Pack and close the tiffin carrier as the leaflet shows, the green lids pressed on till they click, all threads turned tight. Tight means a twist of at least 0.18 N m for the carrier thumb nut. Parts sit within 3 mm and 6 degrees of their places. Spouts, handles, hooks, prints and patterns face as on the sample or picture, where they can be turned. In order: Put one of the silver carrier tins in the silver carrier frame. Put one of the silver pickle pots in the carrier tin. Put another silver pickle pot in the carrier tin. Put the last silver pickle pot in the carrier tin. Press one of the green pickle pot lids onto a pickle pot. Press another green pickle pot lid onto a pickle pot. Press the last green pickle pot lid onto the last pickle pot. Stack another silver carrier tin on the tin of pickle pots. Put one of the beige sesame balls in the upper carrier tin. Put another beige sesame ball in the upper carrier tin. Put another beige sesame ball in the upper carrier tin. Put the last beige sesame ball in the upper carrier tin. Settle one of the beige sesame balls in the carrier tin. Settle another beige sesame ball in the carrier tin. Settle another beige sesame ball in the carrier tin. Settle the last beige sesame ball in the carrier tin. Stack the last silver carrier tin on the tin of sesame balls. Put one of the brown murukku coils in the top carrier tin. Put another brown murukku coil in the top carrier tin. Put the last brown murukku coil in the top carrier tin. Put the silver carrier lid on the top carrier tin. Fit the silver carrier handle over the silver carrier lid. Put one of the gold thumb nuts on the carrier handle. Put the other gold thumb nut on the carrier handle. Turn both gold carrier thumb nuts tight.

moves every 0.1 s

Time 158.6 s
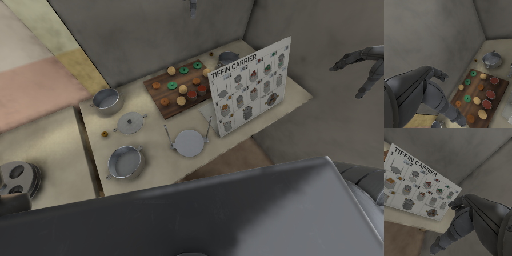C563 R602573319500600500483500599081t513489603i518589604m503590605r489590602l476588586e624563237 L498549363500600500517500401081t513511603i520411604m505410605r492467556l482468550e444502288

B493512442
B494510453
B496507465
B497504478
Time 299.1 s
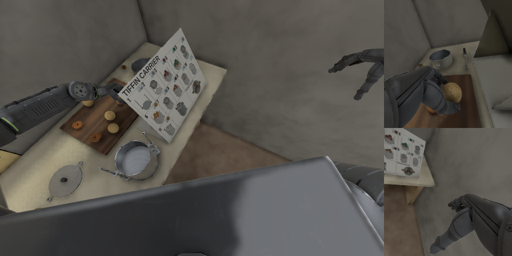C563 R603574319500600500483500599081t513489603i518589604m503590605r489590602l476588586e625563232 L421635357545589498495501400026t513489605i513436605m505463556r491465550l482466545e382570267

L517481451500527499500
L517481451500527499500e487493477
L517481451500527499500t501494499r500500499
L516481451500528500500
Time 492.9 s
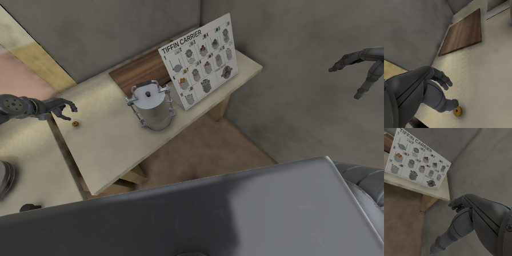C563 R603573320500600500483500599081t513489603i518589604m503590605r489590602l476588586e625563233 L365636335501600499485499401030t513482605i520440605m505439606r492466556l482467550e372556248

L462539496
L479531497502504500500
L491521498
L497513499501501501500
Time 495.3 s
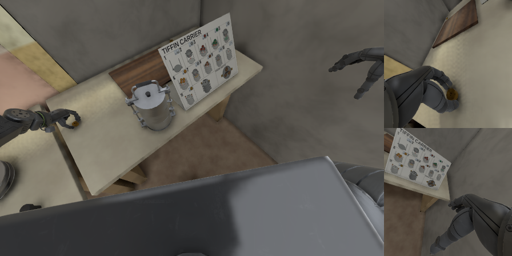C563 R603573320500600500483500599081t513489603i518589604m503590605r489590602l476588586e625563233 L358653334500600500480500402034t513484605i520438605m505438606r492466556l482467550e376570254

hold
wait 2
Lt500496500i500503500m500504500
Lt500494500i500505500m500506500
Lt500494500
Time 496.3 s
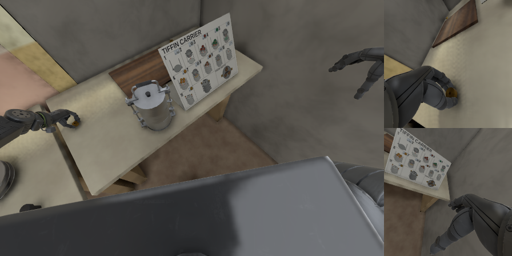C563 R603573320500600500483500599081t513489603i518589604m503590605r489590602l476588586e625563233 L357653334500600500480500402020t513478605i520446605m506445606r492466556l482467550e376570255

Lt500500499i500506500
Lt500490498i499502499m500505498
Lt501483496i499504498m499509497r500500497l500500498
Lt501482496l501500498
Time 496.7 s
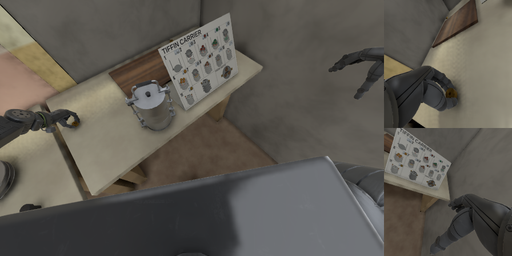C563 R603573320500600500483500599081t513489603i518589604m503590605r489590602l476588586e625563233 L358653334500600500480500402018t513478605i520447605m505446606r492466555l482467550e376570255

Lt501485496i499505498
Lr500500498l501499498
Lr500500498
Lr500500498l500500498
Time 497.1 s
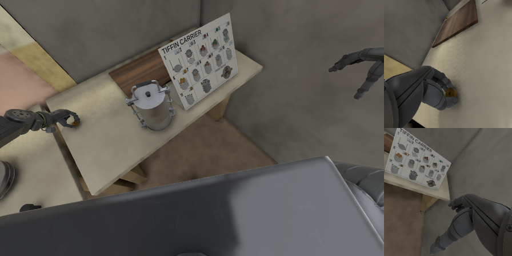C563 R603573320500600500483500599081t513489603i518589604m503590605r489590602l476588586e625563233 L357653334500600500480500402018t513477605i520447605m505446606r492466551l483467546e376570255

hold
Lr500500498l500500498
L501498499
L504491500
L509481501500501500500r500499498l500499498
L522470502
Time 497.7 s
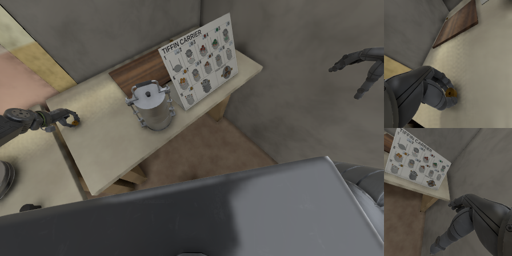C563 R603573320500600500483500599081t513489603i518589604m503590605r489590602l476588586e625563233 L358652334500600500480500402018t513477605i520447605m505446606r492466549l482466544e375569254

L535461504500502500500
L547455505500503500500t500485496i499506498m500509496r499499499l500499499e491463489
L553452506500504500500t501484495i499507498m500510496
L556451506t501482494m500511495
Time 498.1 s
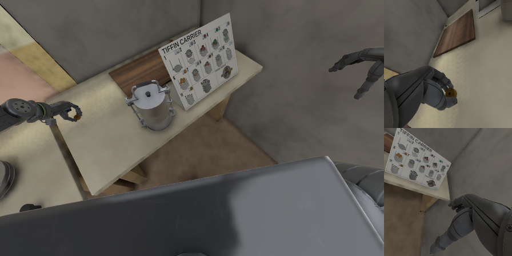C563 R603573320500600500483500599081t513489603i518589604m503590605r489590602l476588586e625563233 L370639336500600500478500403018t513477605i520447605m505446606r491465547l482465543e373559250

L558450506500504500500t501481494i499508498r500499499
L558450506
L558449506500504499500
L558449506500504499500
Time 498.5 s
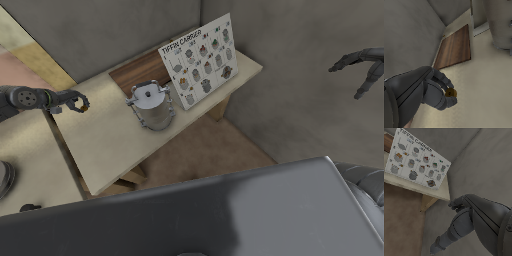C563 R602573320500600500483500599081t513489603i518589604m503590605r489590602l476588586e625563233 L387625338500600500474500403017t513476605i520447605m505446605r491464547l482465543e372551249

L558449506499504499500
L558450506500504500500
L558451507500503500500
L560454507500503500500
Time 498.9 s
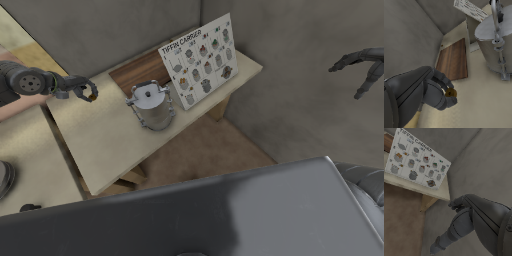C563 R602573320500600500483500599081t513489603i518589604m503590605r489590602l476588586e625563233 L405610340500600500470500405017t513476605i520447605m505446605r491464547l482465543e372546251

L562457507500503500500
L565461507500504500500
L567465507500504500500
L569469508500504499500e521479538
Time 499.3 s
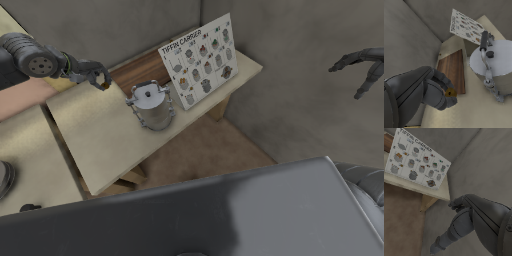C563 R602573320500600500483500599081t513489603i518589604m503590605r489590602l476588586e625563233 L424597343499600500467500406017t513476605i520447605m505446605r491464547l482465543e376541259

L570472508500504499500e525477540
L571473508500504499500e529476541
L571474507e533478542
L571474507500503500500e536478541
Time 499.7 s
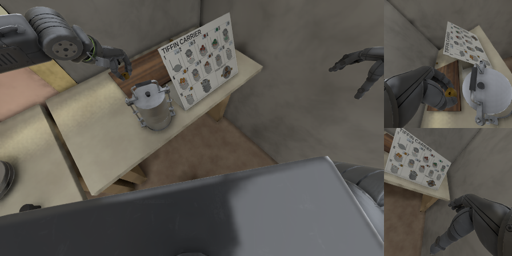C563 R602573320500600500483500599081t513489603i518589604m503590605r489590602l476588586e625563233 L445589345500600500463500407017t513476605i520447605m505446605r491464547l482465543e384533271

L571477507500504500500e540480541
L570487507e542485540
L566502507501504499500e543493539
L551524505
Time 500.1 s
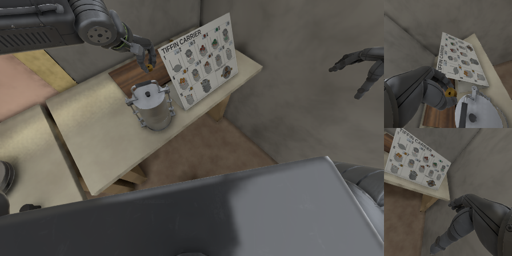C563 R602573320500600500483500599081t513489603i518589604m503590605r489590602l476588586e624563233 L467584348499600500460499408017t513476605i520447605m505446605r491464547l482465543e396528284

L533540503
L516542501
L506535499
L501523498
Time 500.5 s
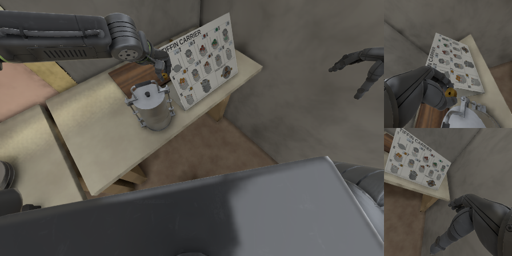C563 R602573320500600500483500599081t513489603i518589604m503590605r489590602l476588586e624563233 L475595349500600500459500409017t513476605i520447605m505446605r491464547l482465543e402533290

L500514498
L500508498500500500500
hold
Lt500481494m500512495
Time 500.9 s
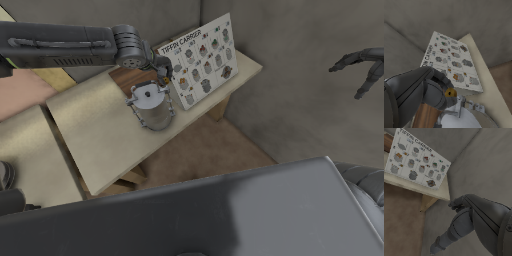C563 R602573320500600500483500599081t513489603i518589604m503590605r489590602l476588586e624563233 L476599349500600500459500409017t513476605i520447605m505446605r491464547l482465543e402535291

hold
hold
L499500499
hold
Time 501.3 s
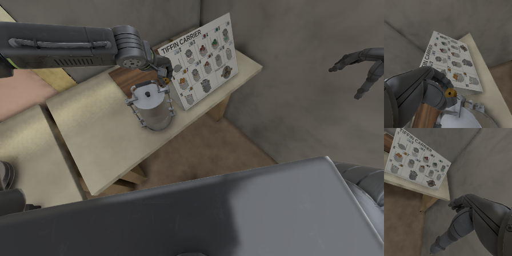C563 R602573320500600500483500599081t513489603i518589604m503590605r489590602l476588586e624563233 L476600349500600500459500409017t512477605i520448605m506446605r491464547l482465543e402536291

L498500499
hold
hold
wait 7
L500503498
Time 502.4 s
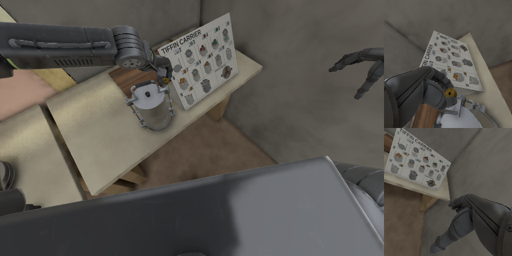C563 R602573320500600500483500599081t513489603i518589604m503590605r489590602l476588586e624563233 L475600349500600500459500409017t512477605i520448605m506446605r491464547l482465543e402536291

L500505498
L500508498
L500508498
L499508499
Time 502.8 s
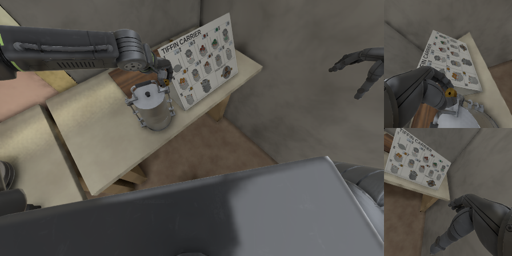C563 R602573320500600500483500599081t513489603i518589604m503590605r489590602l476588586e624563233 L476602349500600500459500409017t512477605i520448605m506446605r491464547l482465543e402537291

L499507499e501501501
L499505499
hold
hold
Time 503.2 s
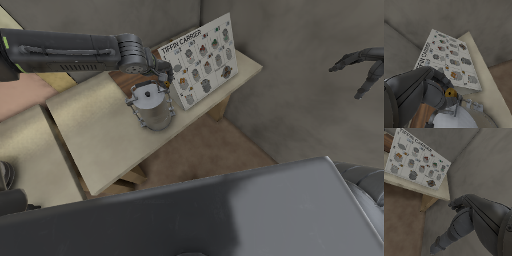C563 R602573320500600500483500599081t513489603i518589604m503590605r489590602l476588586e624563233 L476604349500600500459500409017t512477605i520448605m506446605r491464547l482465543e403537291

hold
L499502499
L499505499t502481494
hold
hold
